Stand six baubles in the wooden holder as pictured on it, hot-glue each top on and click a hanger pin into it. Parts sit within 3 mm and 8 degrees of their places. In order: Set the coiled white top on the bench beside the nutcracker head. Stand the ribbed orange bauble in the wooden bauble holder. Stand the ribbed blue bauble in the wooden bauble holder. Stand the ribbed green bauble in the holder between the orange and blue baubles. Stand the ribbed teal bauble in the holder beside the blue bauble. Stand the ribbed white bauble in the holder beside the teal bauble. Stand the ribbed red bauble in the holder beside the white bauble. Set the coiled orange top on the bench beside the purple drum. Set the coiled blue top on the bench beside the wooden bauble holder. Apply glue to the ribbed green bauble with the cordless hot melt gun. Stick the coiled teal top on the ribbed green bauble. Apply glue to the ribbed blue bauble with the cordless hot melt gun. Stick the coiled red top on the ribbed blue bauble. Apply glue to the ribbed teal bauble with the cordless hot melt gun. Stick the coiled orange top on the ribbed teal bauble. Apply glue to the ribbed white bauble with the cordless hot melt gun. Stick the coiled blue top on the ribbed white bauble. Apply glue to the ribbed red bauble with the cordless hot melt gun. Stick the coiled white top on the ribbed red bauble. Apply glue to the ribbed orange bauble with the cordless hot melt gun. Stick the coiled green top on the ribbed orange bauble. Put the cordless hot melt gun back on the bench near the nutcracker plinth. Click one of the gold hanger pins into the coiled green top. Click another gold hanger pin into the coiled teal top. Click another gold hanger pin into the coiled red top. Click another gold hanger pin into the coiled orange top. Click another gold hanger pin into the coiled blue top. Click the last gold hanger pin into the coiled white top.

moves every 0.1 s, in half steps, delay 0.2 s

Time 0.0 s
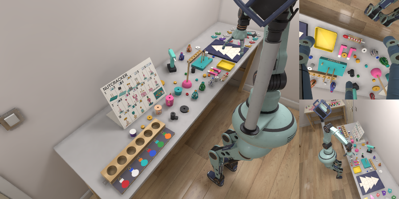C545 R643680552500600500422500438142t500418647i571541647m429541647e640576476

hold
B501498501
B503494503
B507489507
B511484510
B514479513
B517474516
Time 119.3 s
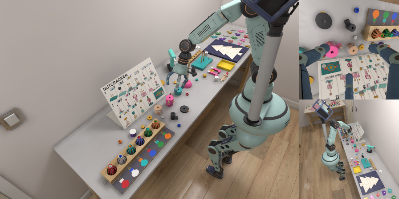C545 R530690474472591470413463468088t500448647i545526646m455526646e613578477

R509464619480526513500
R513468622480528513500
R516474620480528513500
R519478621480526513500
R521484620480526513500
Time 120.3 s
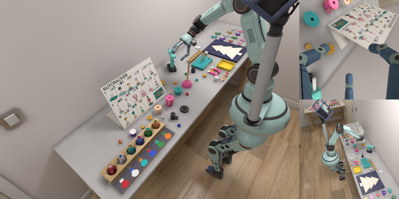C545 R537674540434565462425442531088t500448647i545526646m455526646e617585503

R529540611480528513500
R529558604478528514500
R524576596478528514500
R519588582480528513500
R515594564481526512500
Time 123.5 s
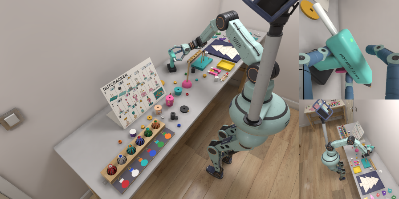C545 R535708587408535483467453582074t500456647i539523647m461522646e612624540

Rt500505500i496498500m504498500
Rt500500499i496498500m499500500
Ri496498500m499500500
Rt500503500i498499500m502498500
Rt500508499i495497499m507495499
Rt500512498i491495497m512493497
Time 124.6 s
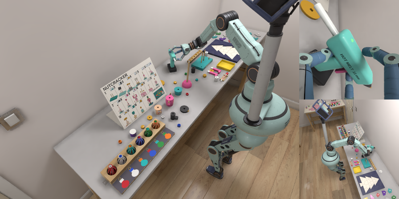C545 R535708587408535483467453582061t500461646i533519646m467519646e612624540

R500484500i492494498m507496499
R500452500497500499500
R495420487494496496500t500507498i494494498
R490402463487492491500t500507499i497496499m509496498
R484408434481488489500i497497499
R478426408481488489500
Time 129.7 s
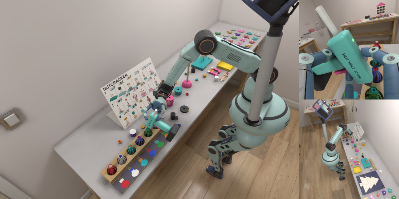C545 R495694408470507405431568526058t500463647i531518646m467520646e565620471

Ri479486491m519485492
Rt500517494i480485491m518489493
Ri480484491
Ri481484491
Rt500512496i486487494m513492495
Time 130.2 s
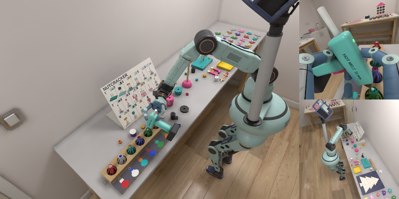C545 R495694408470507405431568527052t500465646i529518646m470515645e565620471

R500496500t500509498i490488496m510494497
R505478504500500500500t500507498i492490497m507496498
R509452509505502504500t500506499i493492498m505497499
R530446532509502513500t500505499i493494498m503496499
R561458563514502524500t500505499i494495498
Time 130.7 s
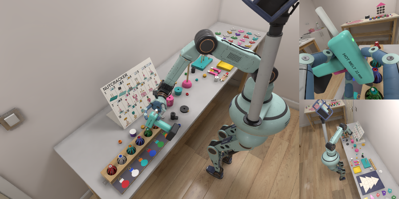C545 R495693409470507405431567527054t500464646i531517646m470517645e566618471

R582476586518502531500t500505499i495496498m504494499
R591488595520502535500t500504499i496496498m504494499
R595496598521500537500i496497499
R594498596520500535500m504494499
R592500597522500534500t500504499i497498499m504494499
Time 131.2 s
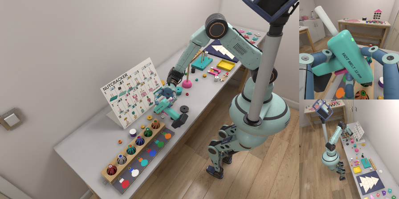C545 R511684426465513407419545537058t500463646i532517646m468520646e579602480

R591500595522502534500
R593500594520502535500
R594500596521500537500i497499499m504494498
R592504597523500536500
R594510596522502534500i498499500
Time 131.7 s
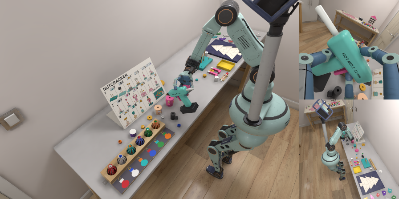C545 R535684452457518411411507545058t500462646i531516646m466519646e594593493

R589528591520502535500
R580550583520500535500
R559572562520500535500
R529588530518500531500
R507584505513500520500
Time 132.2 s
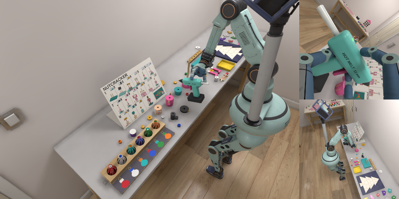C545 R559690477449519416416469544059t500462646i530516646m465518646e605594510

R501560497506500508500
R502534499m507497499
R503514501
Ri499501500m506495499
hold
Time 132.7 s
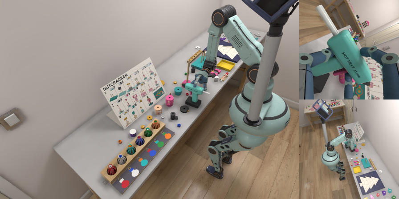C545 R562707481446518418423452541059t500461646i530516646m465518646e600610523

hold
Rt500502500i499500500m502497500
R497498499t500499500i500499500m499500500
R498498501t500498500i502501500m498501500
Rt500496500i504502500m497501500
R503500501t500490500i510507500m492504500
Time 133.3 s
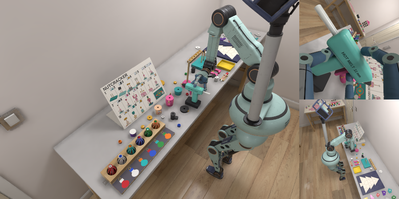C545 R562708481446518418422452540062t500460647i532516646m465521646e600610523

Rt500486500i512508500m487506500
R501500502t500490500i510507500m491504500
R501500502501500502500t500496500m496502500
Rt500501500i502502500
R500500500t500501500
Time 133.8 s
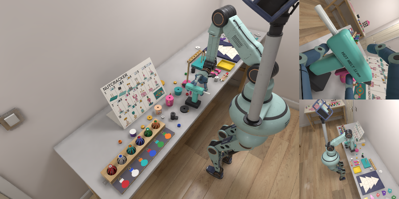C545 R563708481446518418422452540089t500446647i544524646m454527646e600610523

R502500504
R514504522
R528508542
R534506550
R532502544
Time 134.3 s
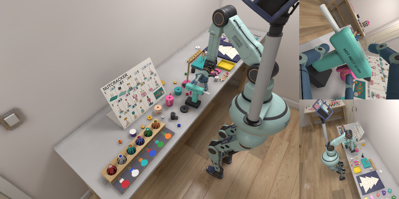C545 R565708485446518418423451540089t500447647i545526646m454527646e601610525

R518500527
hold
hold
hold
R500466500511498495500t500506500i495497500m505497500
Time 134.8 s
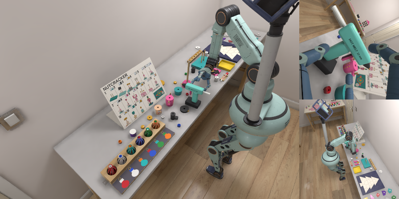C545 R570709493446518418423451540089t500447647i545526646m454527646e607611530

R499430503524496490500t500512500i489494500m510494500
R503404510533492485500t500512500m510494500
R505396527537490484500t500512500i489494500m510494500
R511404562543488483500t500512500i490494500m510494500
R517432590543488483500t500512500i490494500m510494500
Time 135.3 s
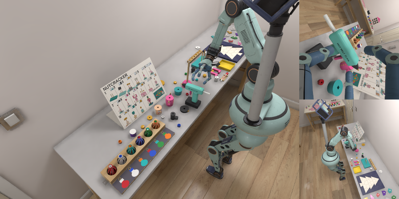C545 R570693495451538421417451528068t500459647i536520647m463521647e613594515

R521464611542488481500t500512500i490494500m510494500
R522492621542488481500t500506500i496498500m509495500
R522518619545488482500t500505500i495498500m504497500
R521538613545488482500t500501500i499500500m501500500
R519564598544488480500t500505498i494497498m504498498
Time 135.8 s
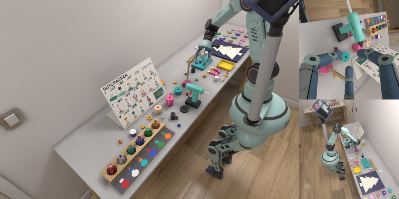C545 R576682522468573440408460500037t500475647i524513647m477513647e624580498

R516590579545490479500t500501500i498499500m502499500
R509610549546488481500t500503499i496498499m504497499
R504618521545488482500t500504499i495497498m506497498
R500618504543490483500t500499501i500500501m500500501
R498608496537490484500t500497501i502501501m498501501
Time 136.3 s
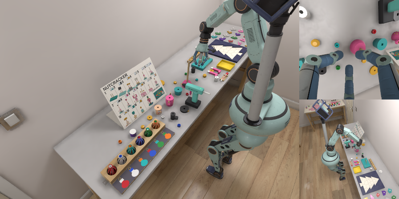C545 R580704543488596473404481478029t500478646i519511646m480511646e619584504

R499586494529492487500
R499560494521494492500
R502532495512498496500
hold
hold
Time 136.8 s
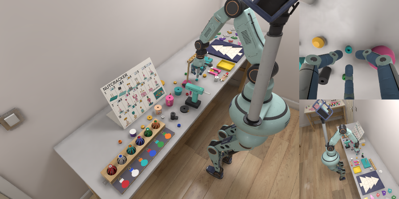C545 R580727544499600499405499468031t500476647i520512646m480512646e609590507

hold
R498526501
R498548501
R498550501
R500538500
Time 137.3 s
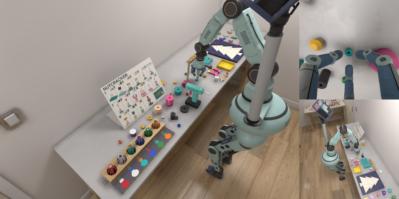C545 R580729544499600500405500469031t500476647i520512646m480512646e607592508

R500520500
hold
hold
Rt500505500i496498500m504498500
hold
Rt500505500i496498500m504498500
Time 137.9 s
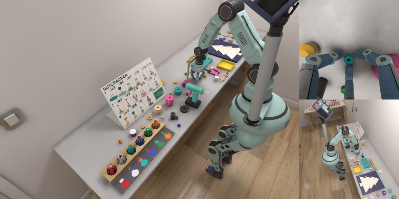C545 R580737544500600500405500469031t500476647i520512646m480512646e604597512

Rt500505500i496497500m504498500
Rt500505500i496497500m504498500
Rt500505500i496497500m504497500
Rt500502499i498499499m502499499
Rt500502498i497498498m503498498
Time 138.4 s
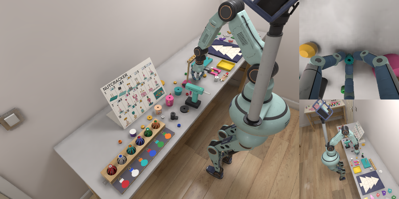C545 R580737544500600500405500469019t500483647i515509647m484509647e604597512

hold
hold
hold
R500468500
R500432500
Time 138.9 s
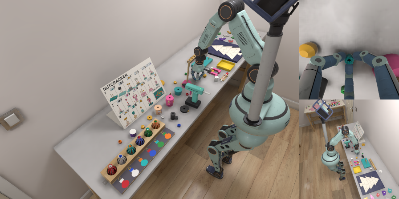C545 R580737544500600500405500469018t500484646i515509647m485508646e604597512

R500402500
R500386500
R498374501
R499372498499498498500
R494374492
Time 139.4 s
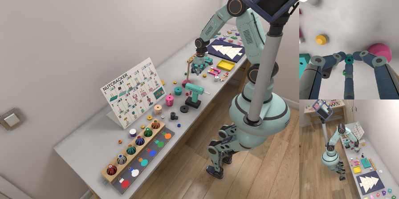C545 R580718544499600501405499469018t500484646i515509646m485508646e612586502

R484376481
R465398453
R443422428
R429450408
R424476400
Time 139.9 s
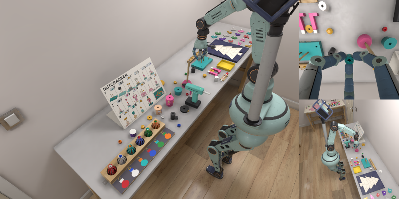C545 R577687541500600501405500468018t500484646i515509646m485508646e625575484

R420494397
R420506397
R420510395
R419512393
R419514393
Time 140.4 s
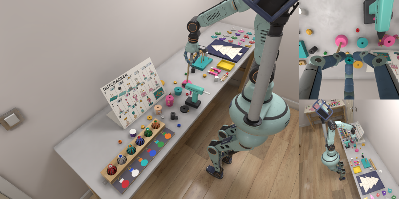C545 R556678513500600501405501468018t500484646i515509646m485508646e625574478

R420514395
R421514394
R420514392
R420514395
R419514393
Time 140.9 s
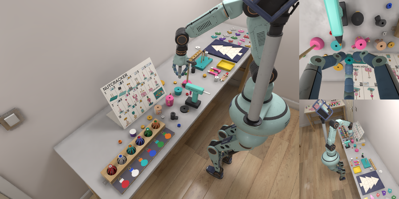C545 R537681487500600501405501468018t500484646i515509646m485508646e612578474

R421514394
R420514392
R420514395
R420514395
R422518396
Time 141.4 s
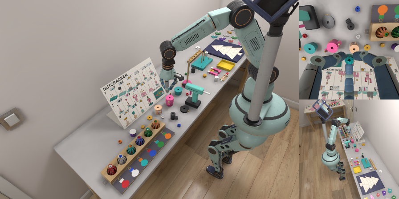C545 R515684456500600500405501468018t500484646i515509646m485508646e594587465

R422526396
R424540400
R429552406
R442568422
R458580443
